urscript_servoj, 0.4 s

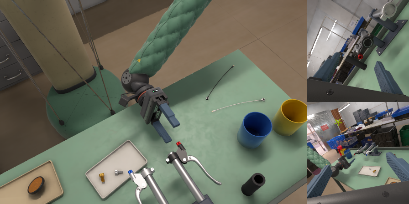R joints -24 27 19 139 -92 45 -35, 519 -295 326, 72 69 -7, 68 -72 -18, 110. L joints 74 36 -127 104 -34 -85 -123, 794 165 117, 100 0 -1, 0 -31 -95, 70. Torso joints 848. Camera 1054 4 777, -48 22 -85, 51 86 -6
servoj([-0.4202, 0.4641, 0.3253, 2.4291, -1.6070, 0.7873, -0.6164]) # right
rq_move(0) # right
servoj([1.2915, 0.6259, -2.2085, 1.8109, -0.5924, -1.4784, -2.1389]) # left
rq_move(92) # left
set_torso([0.848])

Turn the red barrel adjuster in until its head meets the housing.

servoj([-0.4172, 0.4645, 0.3221, 2.4266, -1.6090, 0.7873, -0.6150]) # right
servoj([1.2768, 0.6809, -2.1747, 1.9224, -0.6190, -1.5191, -2.2131]) # left
rq_move(0) # left
